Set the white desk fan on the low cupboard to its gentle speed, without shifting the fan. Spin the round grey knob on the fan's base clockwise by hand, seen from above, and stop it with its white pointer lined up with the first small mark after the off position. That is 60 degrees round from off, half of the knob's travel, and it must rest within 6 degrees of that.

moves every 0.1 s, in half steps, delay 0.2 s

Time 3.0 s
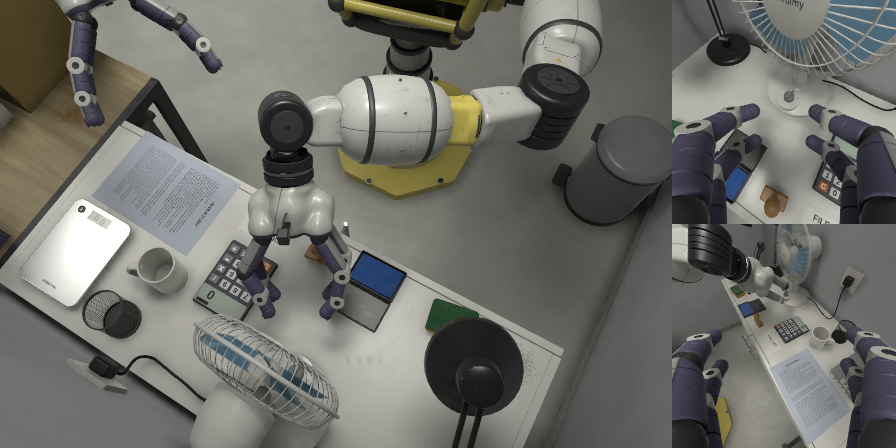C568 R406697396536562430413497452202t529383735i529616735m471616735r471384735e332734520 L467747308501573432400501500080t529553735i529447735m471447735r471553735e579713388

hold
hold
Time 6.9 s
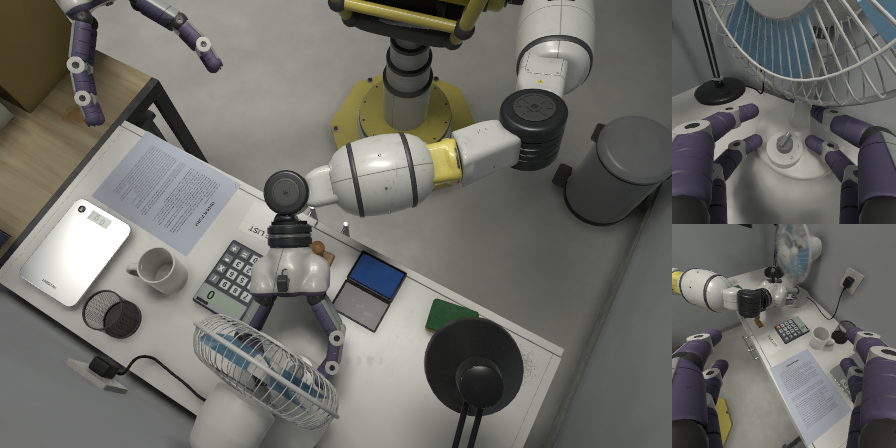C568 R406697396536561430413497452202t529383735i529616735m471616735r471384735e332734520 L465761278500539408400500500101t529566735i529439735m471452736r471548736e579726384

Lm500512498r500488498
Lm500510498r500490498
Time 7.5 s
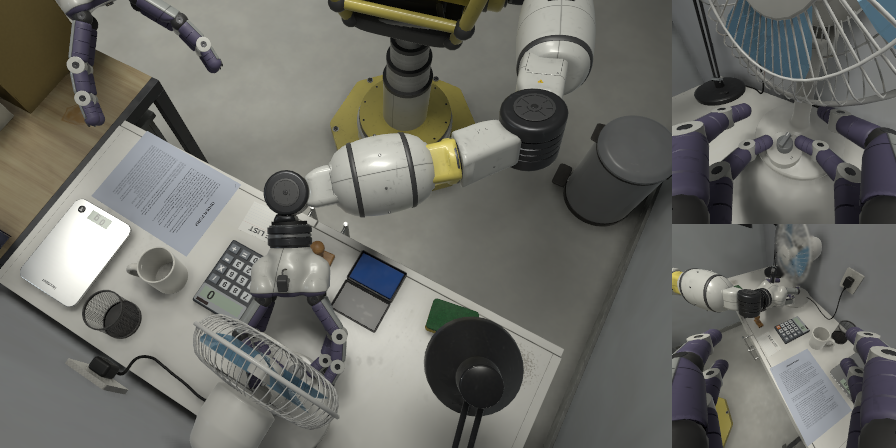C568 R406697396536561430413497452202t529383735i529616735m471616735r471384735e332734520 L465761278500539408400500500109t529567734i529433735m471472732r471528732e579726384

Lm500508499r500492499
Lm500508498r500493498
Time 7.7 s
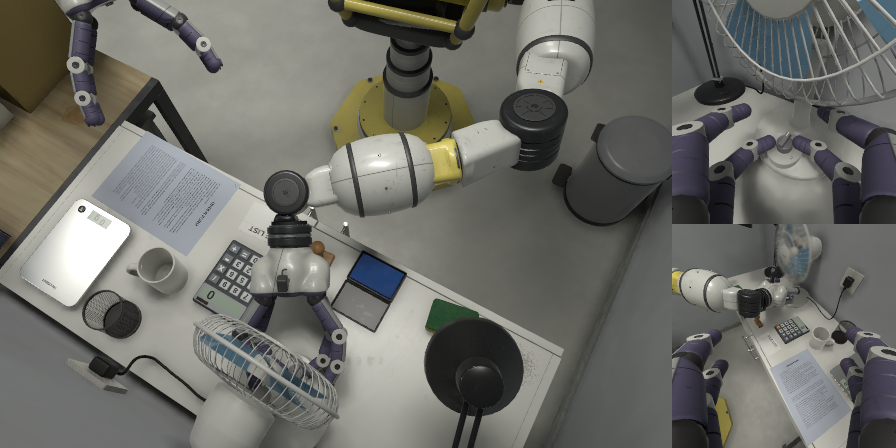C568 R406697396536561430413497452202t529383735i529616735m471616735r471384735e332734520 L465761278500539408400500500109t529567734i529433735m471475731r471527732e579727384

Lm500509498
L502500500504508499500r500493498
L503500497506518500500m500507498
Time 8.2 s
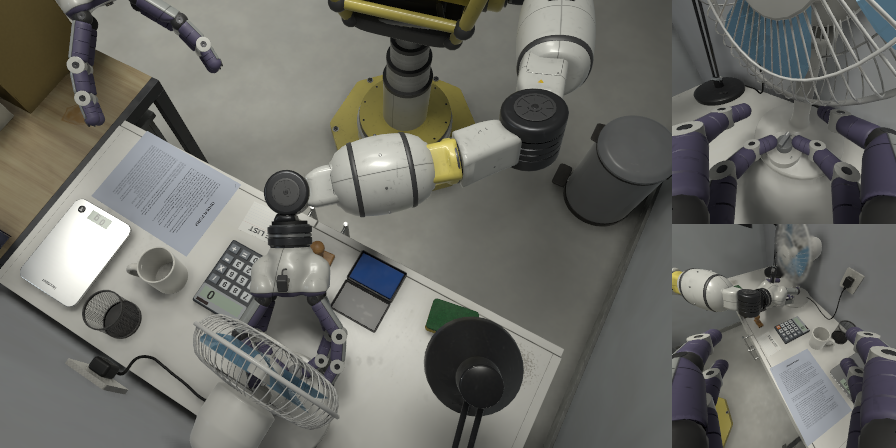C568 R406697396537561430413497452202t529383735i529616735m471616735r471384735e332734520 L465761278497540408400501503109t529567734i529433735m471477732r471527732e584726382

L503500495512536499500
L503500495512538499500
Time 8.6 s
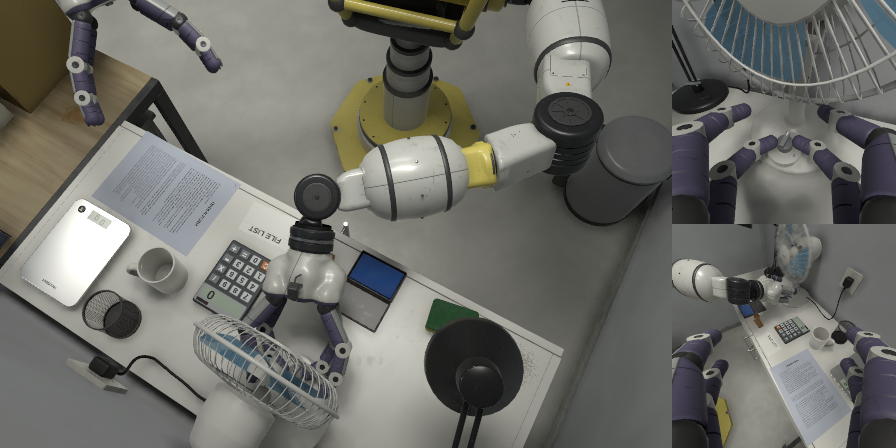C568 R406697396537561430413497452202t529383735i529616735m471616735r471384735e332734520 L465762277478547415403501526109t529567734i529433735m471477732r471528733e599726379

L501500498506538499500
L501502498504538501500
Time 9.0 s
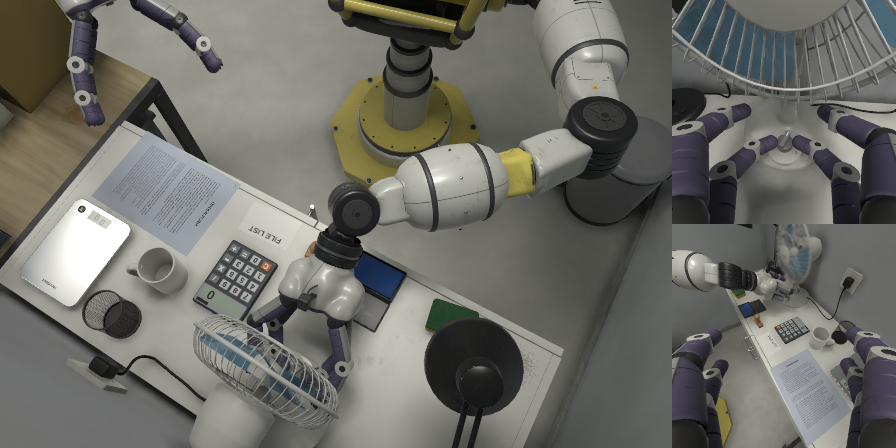C568 R406697396536561430413497452202t529383735i529616735m471616735r471384735e332734520 L464762277458552425413501550109t529568734i529433735m471477732r471527733e612728377

L504502501495538505500
L504502501494538508500
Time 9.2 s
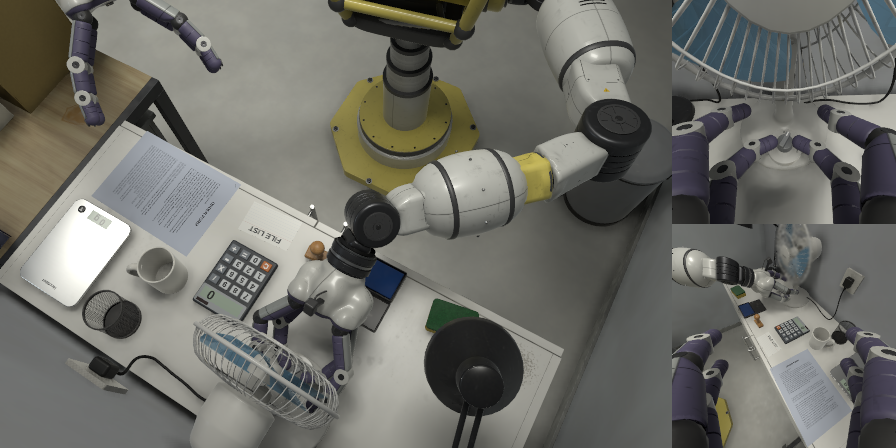C568 R406697396537561430413497452202t529383735i529616735m471616735r471384735e332734520 L464762277448551432421501561109t529568734i529433735m471477732r471527733e619730377

L506502500494538510500
L506502500495536512500e545536497
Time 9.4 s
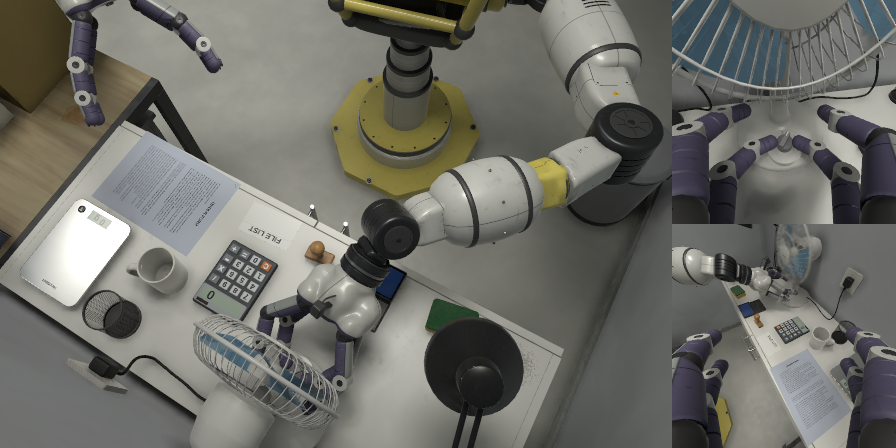C568 R406697396536561430413497452202t529383735i529616735m471616735r471384735e332734520 L464762278439549438429501571109t529568734i529433735m471477732r471527733e624733376

L504502499495532512500
L504502499496526509500
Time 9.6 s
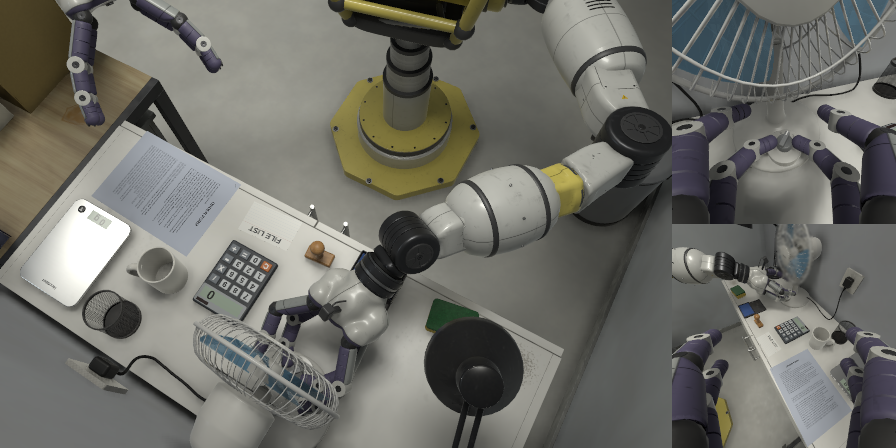C568 R406697396536561430413497452202t529383735i529616735m471616735r471384735e332734520 L464762278430546445439501579109t529568734i529433735m471477732r471527733e629736376

L504502499498516507500
hold
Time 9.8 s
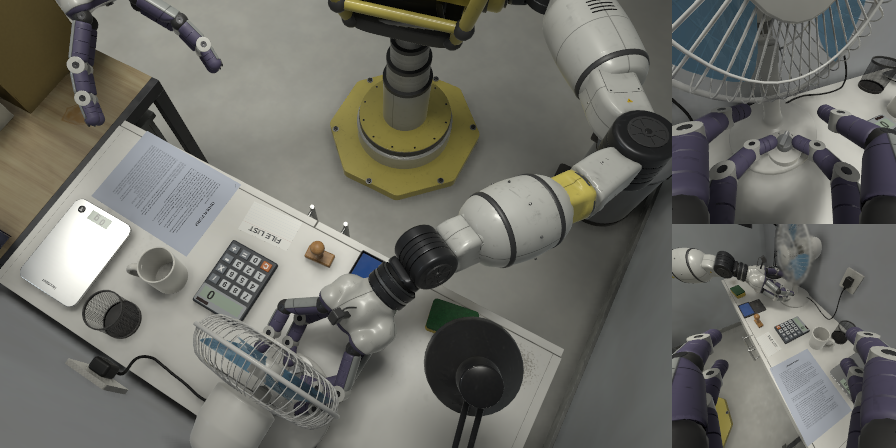C568 R406697396536561430413497452202t529383735i529616735m471616735r471384735e332734520 L464762278423542453448501585109t529568734i529433735m471477732r471527733e631741376

L500500500
hold
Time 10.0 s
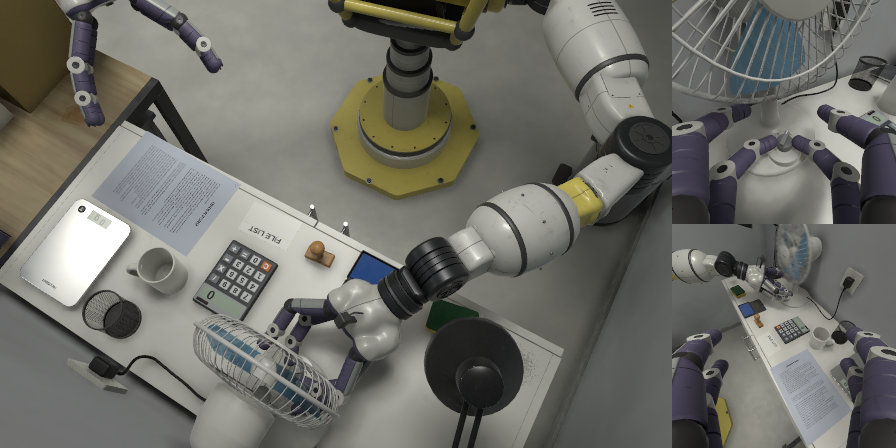C568 R406697396536561430413497452202t529383735i529616735m471616735r471384735e332734520 L464762278420541456452500588109t529568734i529433735m471476732r471526733e632743376

hold
hold
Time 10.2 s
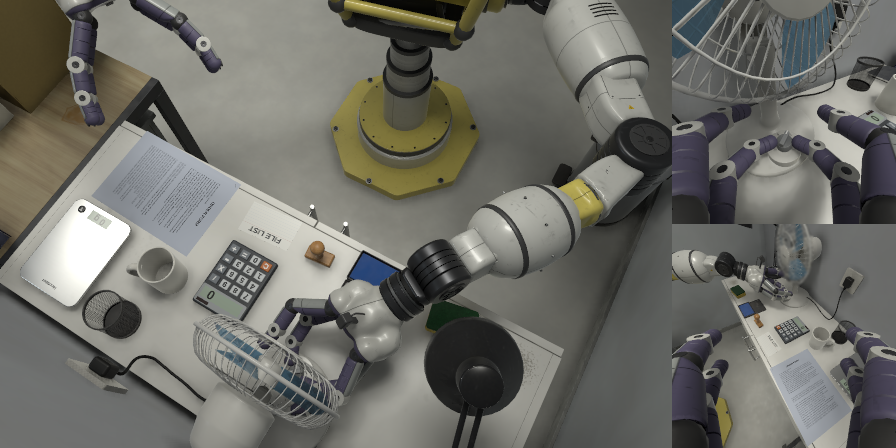C568 R406697396536561430413497452202t529383735i529616735m471616735r471384735e332734520 L464761278420540456452500588109t529568734i529433735m471476732r471526733e632742376

hold
hold
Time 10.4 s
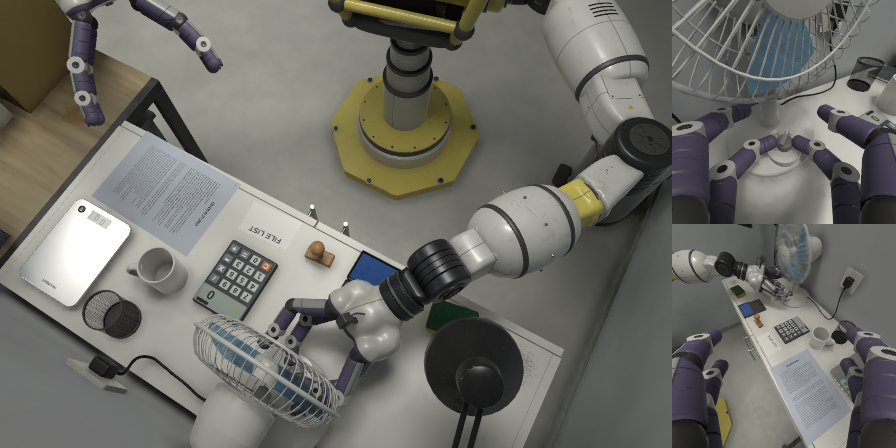C568 R406697396536561430413497452202t529383735i529616735m471616735r471384735e332734520 L464761278420540456452500588109t529568734i529433735m471476732r471526733e632742376

hold
hold
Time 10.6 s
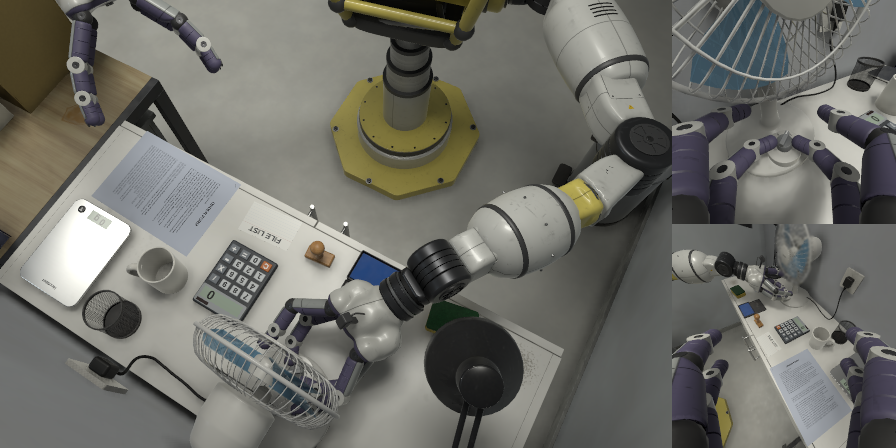C568 R406697396536561430413497452202t529383735i529616735m471616735r471384735e332734520 L464761278420540456452500588109t529568734i529433735m471476732r471526733e632742376

hold
hold
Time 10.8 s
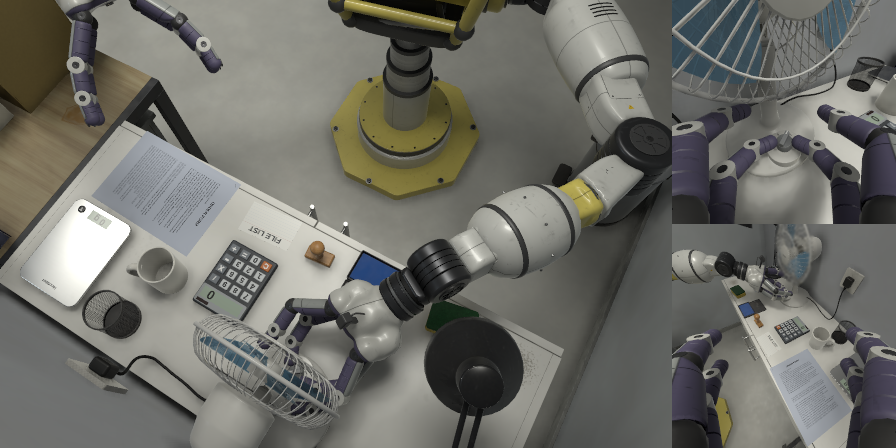C568 R406697396536561430413497452202t529383735i529616735m471616735r471384735e332734520 L464761278420540456452500588109t529568734i529433735m471476732r471526733e632742376

hold
hold
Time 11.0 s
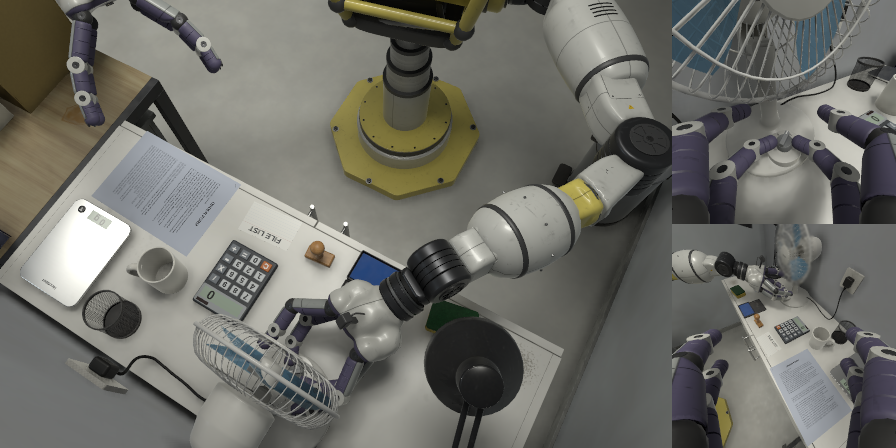C568 R406697396536561430413497452202t529383735i529616735m471616735r471384735e332734520 L464761278420540456452500588109t529568734i529433735m471476732r471526733e632742376

hold
hold
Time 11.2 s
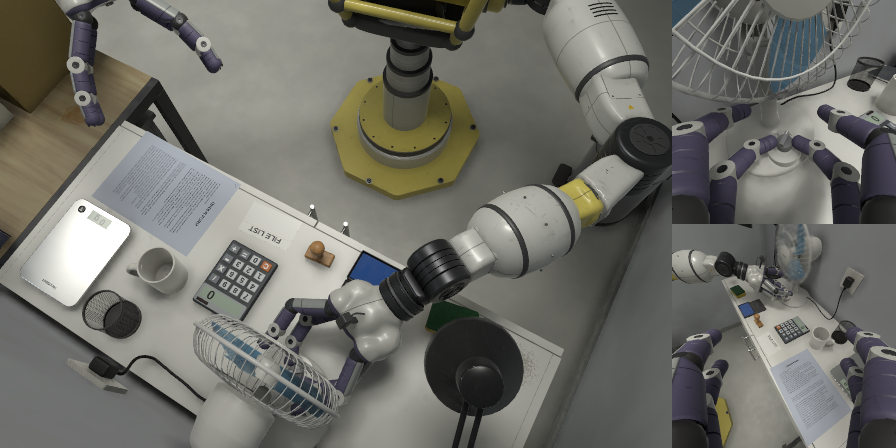C568 R406697396536561430413497452202t529383735i529616735m471616735r471384735e332734520 L464761278420540456452500588109t529568734i529433735m471476732r471526733e632742376

hold
hold
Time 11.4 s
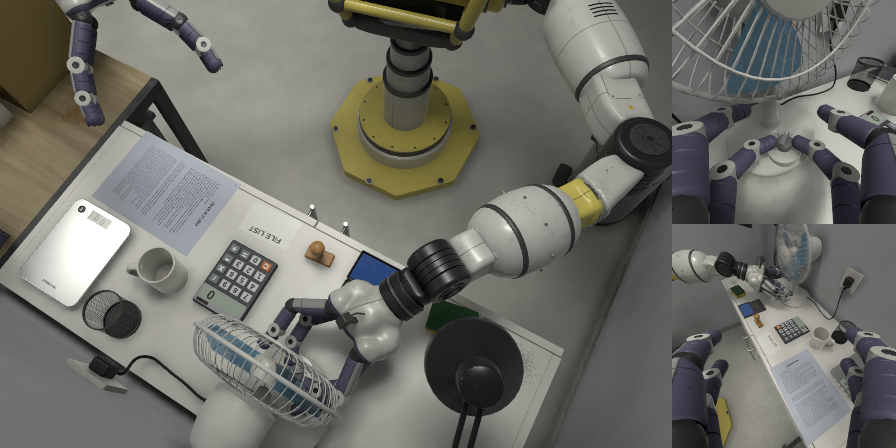C568 R406697396536561430413497452202t529383735i529616735m471616735r471384735e332734520 L464761278420540456452500588109t529568734i529433735m471476732r471526733e632742376

hold
hold
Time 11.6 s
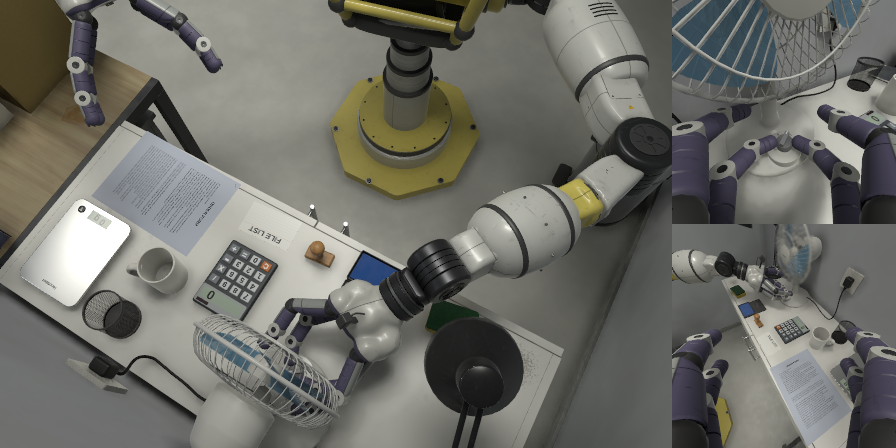C568 R406697396536561430413497452202t529383735i529616735m471616735r471384735e332734520 L464761278420540456452500588109t529568734i529433735m471476732r471526733e632742376

hold
hold
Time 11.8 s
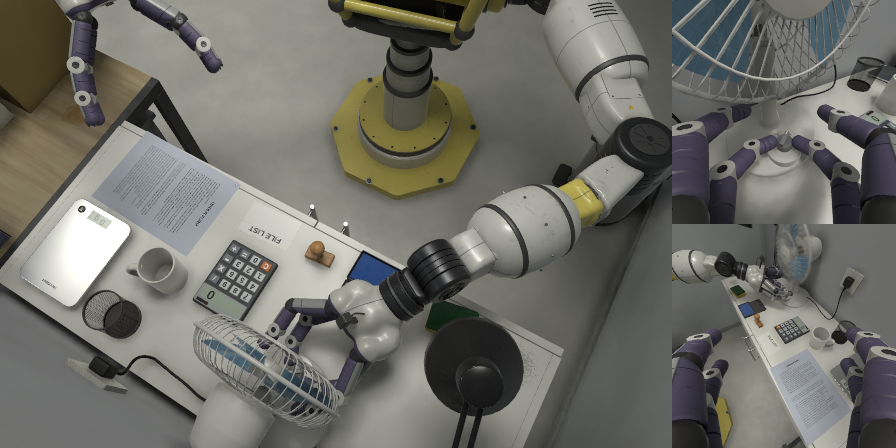C568 R406697396536561430413497452202t529383735i529616735m471616735r471384735e332734520 L464761278420540456452500588109t529568734i529433735m471476732r471526733e632742376

hold
hold
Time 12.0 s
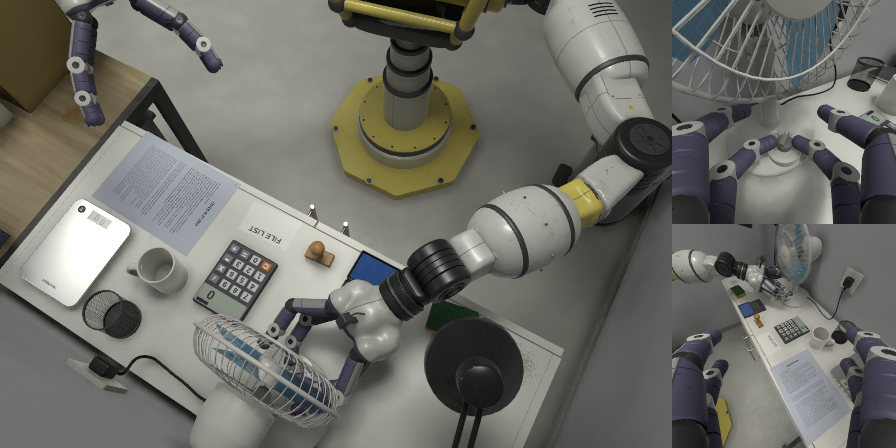C568 R406697396536561430413497452202t529383735i529616735m471616735r471384735e332734520 L464761278420540456452500588109t529568734i529433735m471476732r471526733e632742376

hold
hold
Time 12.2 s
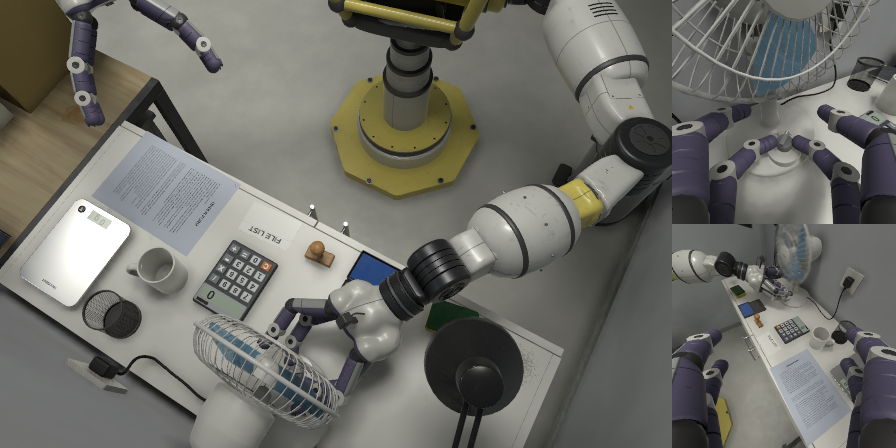C568 R406697396536561430413497452202t529383735i529616735m471616735r471384735e332734520 L464761278420540456452500588109t529568734i529433735m471476732r471526733e632742376

hold
hold
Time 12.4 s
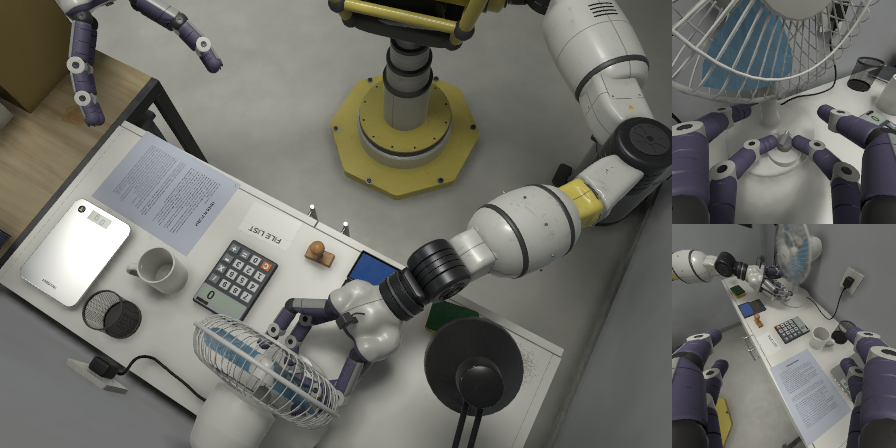C568 R406697396536561430413497452202t529383735i529616735m471616735r471384735e332734520 L464761278420540456452500588109t529568734i529433735m471476732r471526733e632742376

hold
hold
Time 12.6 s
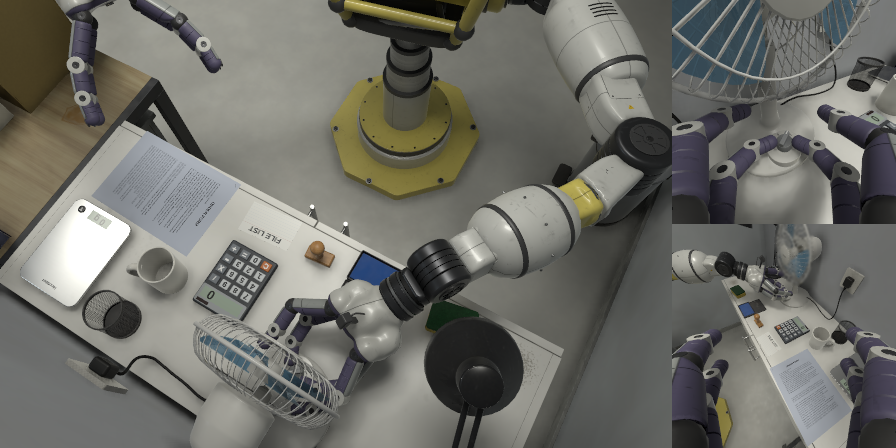C568 R406697396536561430413497452202t529383735i529616735m471616735r471384735e332734520 L464761278420540456452500588109t529568734i529433735m471476732r471526733e632742376

hold
hold
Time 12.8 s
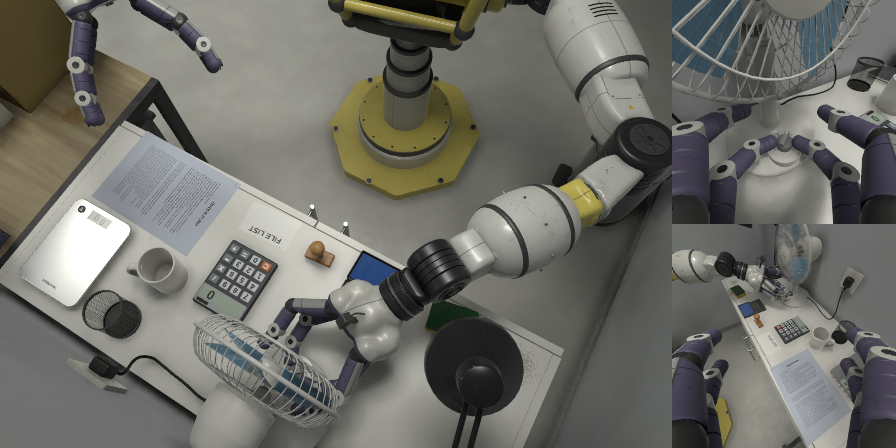C568 R406697396536561430413497452202t529383735i529616735m471616735r471384735e332734520 L464761278420540456452500588109t529568734i529433735m471476732r471526733e632742376

hold
hold
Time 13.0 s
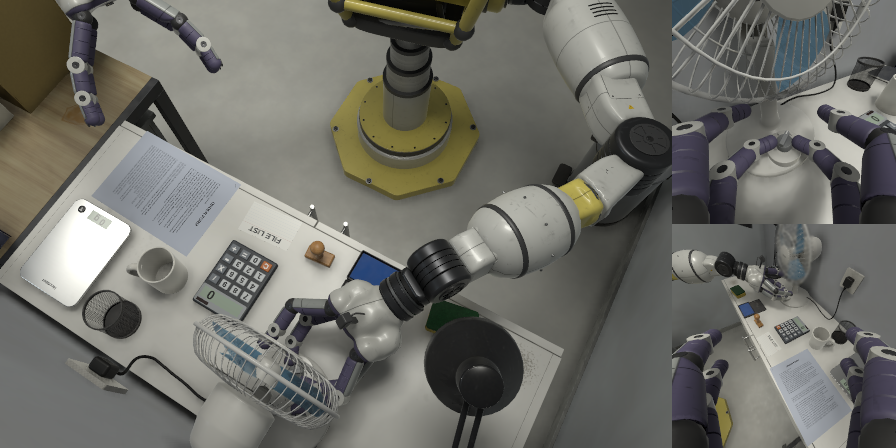C568 R406697396536561430413497452202t529383735i529616735m471616735r471384735e332734520 L464761278420540456452500588109t529568734i529433735m471476732r471526733e632742376

hold
hold
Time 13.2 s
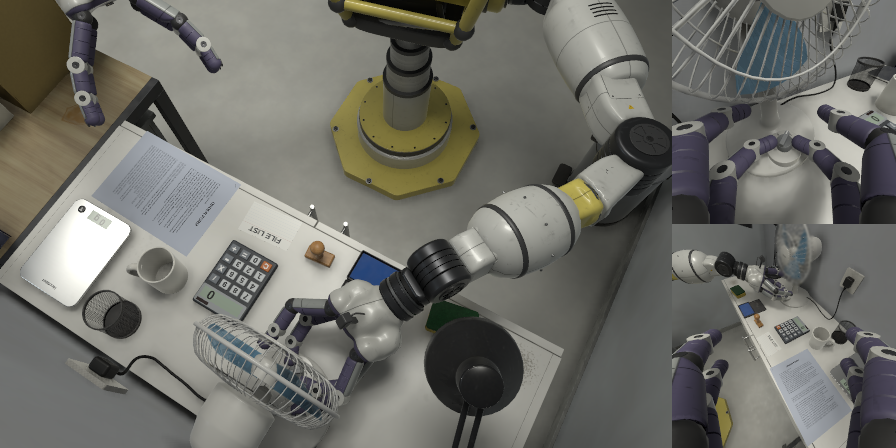C568 R406697396536561430413497452202t529383735i529616735m471616735r471384735e332734520 L464761278420540456452500588109t529568734i529433735m471476732r471526733e632742376

L500502498499510502500
L501502498499518504500
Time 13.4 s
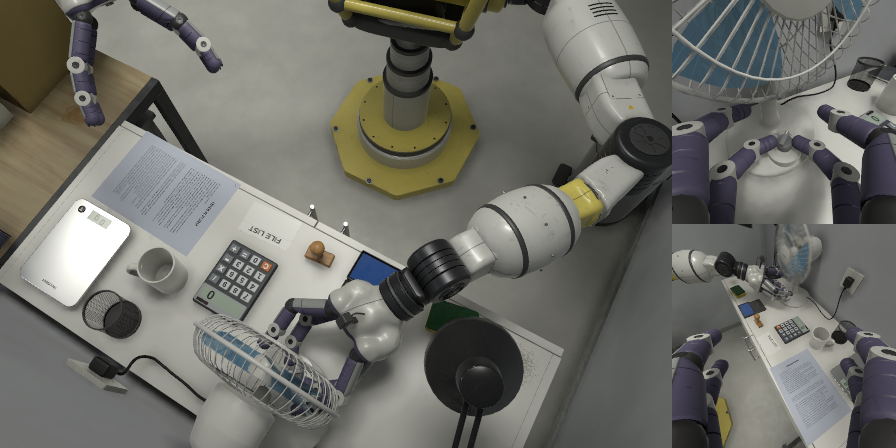C568 R406697396536561430413497452202t529383735i529616735m471616735r471384735e332734520 L464761278420540456452500588109t529568734i529433735m471476732r471526733e632742376

L501502498499514504500
hold
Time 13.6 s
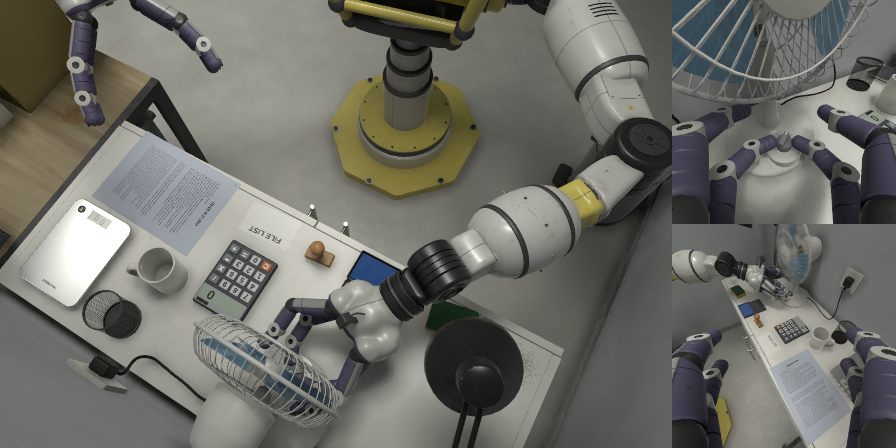C568 R406697397536561430413497452202t529383735i529616735m471616735r471384735e332734520 L464761278418540459456501590109t529568734i529433735m471476732r471526732e632746376

hold
L500500500500500502500
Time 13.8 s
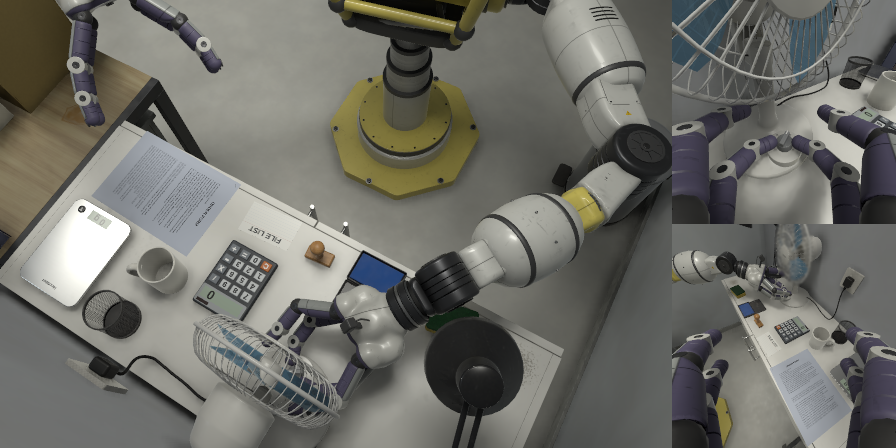C568 R406697396536561430413497452202t529383735i529616735m471616735r471384735e332734520 L464761278416539463460500592109t529568734i529433735m471476732r471526732e631748376

hold
hold
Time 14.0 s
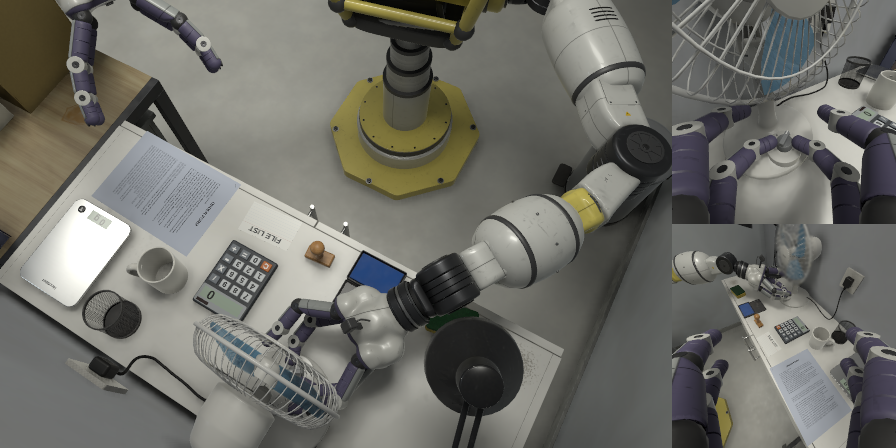C568 R406697396536561430413497452202t529383735i529616735m471616735r471384735e332734520 L464761278416538463460500592109t529568734i529433735m471476732r471526732e632748376

hold
hold
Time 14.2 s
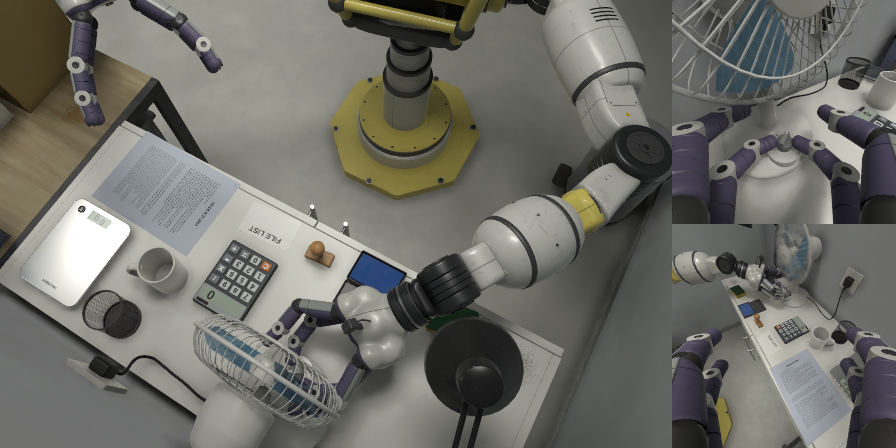C568 R406697396536561430413497452202t529383735i529616735m471616735r471384735e332734520 L464761278415538463460500592109t529568734i529433735m471476732r471526732e632748376

hold
hold
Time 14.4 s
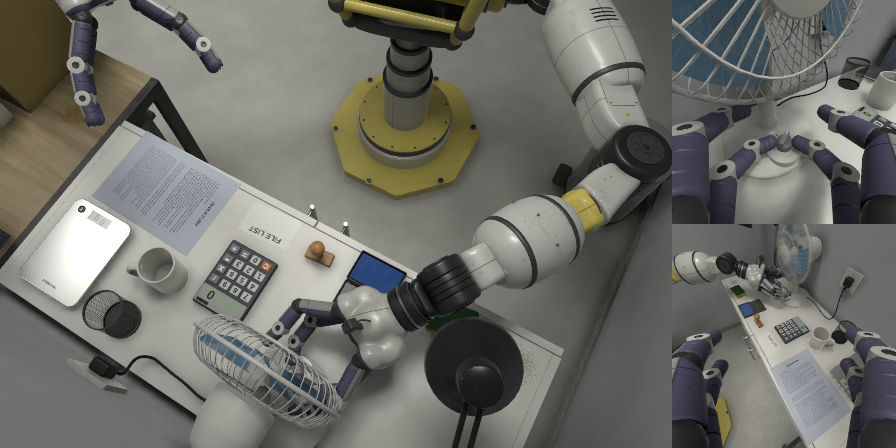C568 R406697396536561430413497452202t529383735i529616735m471616735r471384735e332734520 L464761278415538463460500592109t529568734i529433735m471476732r471526732e632748376

hold
hold
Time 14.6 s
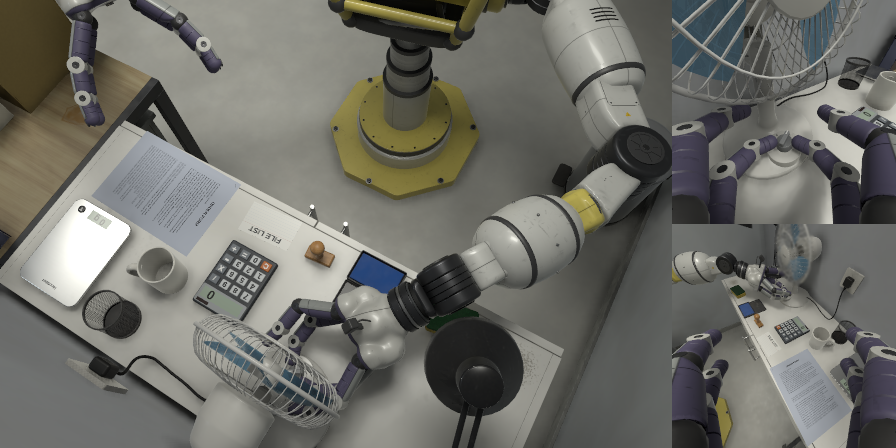C568 R406697396536561430413497452202t529383735i529616735m471616735r471384735e332734520 L464761278415538463460500592109t529568734i529433735m471476732r471526732e632748376

hold
hold
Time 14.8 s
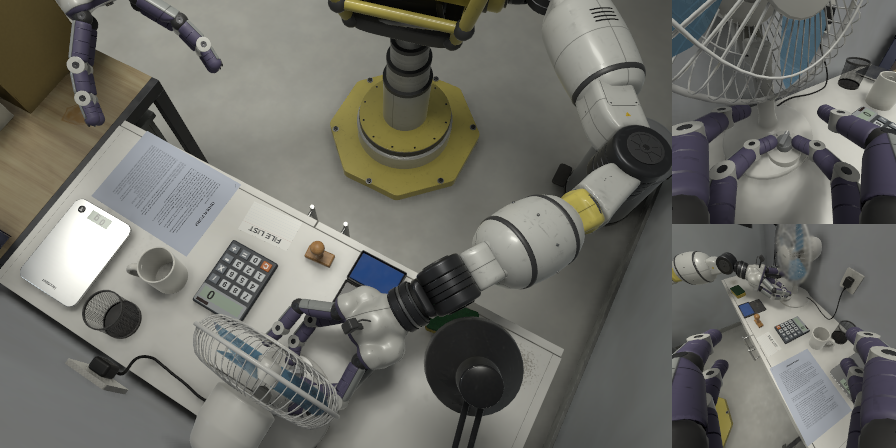C568 R406697396536561430413497452202t529383735i529616735m471616735r471384735e332734520 L464761278415538463460500592109t529568734i529433735m471476732r471526732e632748376

Lm500495500r500506500
Lm500495499r500507500
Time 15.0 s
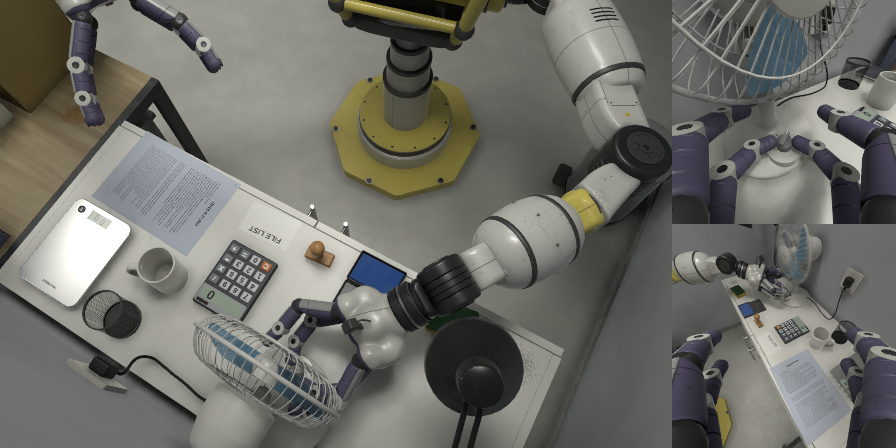C568 R406697396536561430413497452202t529383735i529616735m471616735r471384735e332734520 L464761278415538463460500592109t529568734i529433735m471476732r471526732e632748376

Lm500494500r500507501
Lm500492501r500509502
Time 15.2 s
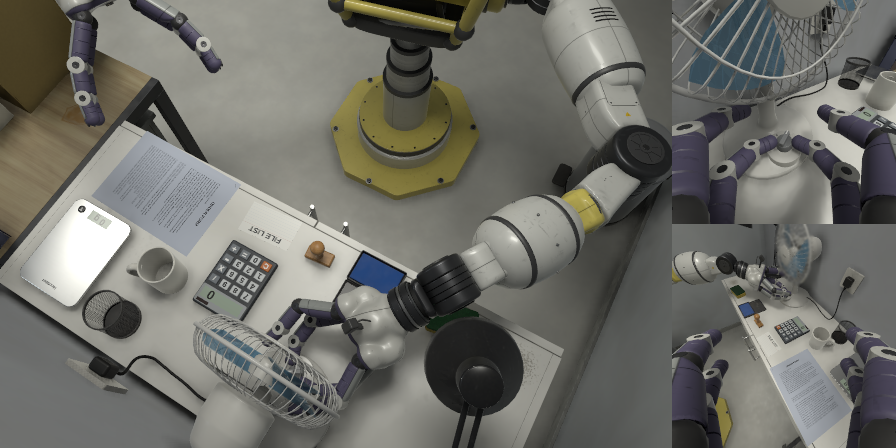C568 R406697396536561430413497452202t529383735i529616735m471616735r471384735e332734520 L464761279415538463460500592109t529568734i529433735m471474732r471530732e632748376

Lm500489503r500511502
Lm500489503r500511502
